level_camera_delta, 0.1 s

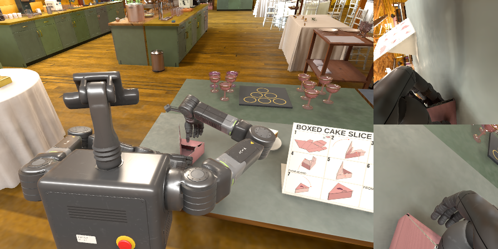R -2 647 888, -6 98 -16, 25 17 95, 39, tips 22 21 124, 21 76 125, 4 75 125, -12 76 122, -28 78 109. L -30 702 743, 35 62 70, -89 0 45, 21, tips 16 -16 125, 21 -52 126, 5 -53 124, -13 -54 122, -28 -69 109. Base. Camera 1508, -2 54 84, 100 3 0

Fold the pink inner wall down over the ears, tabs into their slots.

R501502498500500499505t494495500i500500500r500500500l500499500 L497501504499498500502t500502500i501500500m501500500r500499500l500497500 B500500500
